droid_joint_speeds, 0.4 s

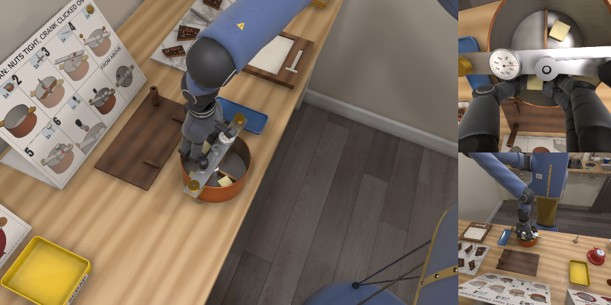R joints 116 13 -122 102 -68 18 89, 748 -18 71, 2 -12 -99, 9 99 -12, 26, tips 0 -25 176, 15 24 178, -15 24 178. Torso joints 656. Camera 467 454 901, 22 -50 -84, -86 -50 7

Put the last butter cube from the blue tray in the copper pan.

[-0.01, 0.00, 0.00, 0.00, 0.00, -0.01, 0.00, 0.92, 0.000, -0.005, 0.002, 0.000, 0.000, 0.000, 0.000, 0.000, 0.000, 0.000]
